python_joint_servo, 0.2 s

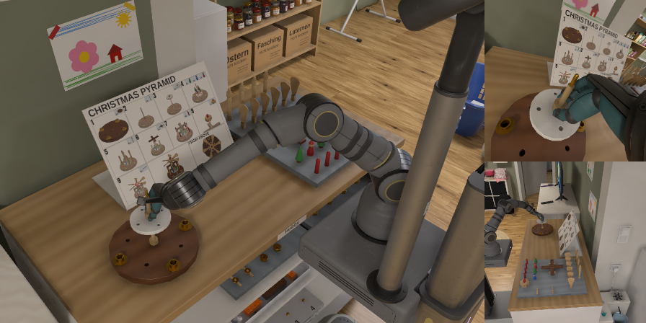R joints -46 43 22 77 113 -63 -44, 440 436 134, 26 31 -91, 83 -56 4, 17, tips 13 24 104, 20 53 106, 5 53 105. Torso joints 584. Base. Camera -308 861 971, 56 -54 -63, -69 -72 1
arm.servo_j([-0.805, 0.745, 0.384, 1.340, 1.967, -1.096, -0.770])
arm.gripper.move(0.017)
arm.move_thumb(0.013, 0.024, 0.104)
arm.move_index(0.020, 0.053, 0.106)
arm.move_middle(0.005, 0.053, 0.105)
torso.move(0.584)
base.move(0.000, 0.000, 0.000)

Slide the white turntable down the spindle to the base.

arm.servo_j([-0.821, 0.820, 0.354, 1.368, 1.907, -1.039, -0.670])
arm.gripper.move(0.002)
arm.move_thumb(0.015, 0.034, 0.102)
arm.move_index(0.019, 0.044, 0.103)
arm.move_middle(0.005, 0.050, 0.105)
